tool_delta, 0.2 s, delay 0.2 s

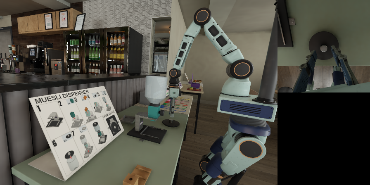R 249 299 932, 1 100 -1, 15 0 99, 50. Base. Camera 383, 1 17 98, 100 -5 0

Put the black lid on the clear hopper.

R500499509500500500500 B500500500
